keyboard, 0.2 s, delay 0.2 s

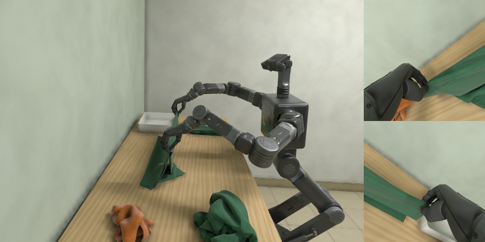R -7 486 1775, -18 98 1, -98 -18 5, 1, tips 16 45 121, 21 62 125, 4 61 124, -12 57 122, -28 58 109. L -33 486 1165, -18 98 0, 98 18 -4, 1, tips 15 -44 122, 18 -60 125, 4 -60 125, -12 -55 122, -28 -56 109. Base. Camera 678, 1 29 96, 100 -5 0

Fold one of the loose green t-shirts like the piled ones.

R> d18 f19 x1 L> d17 f19 s1 x1
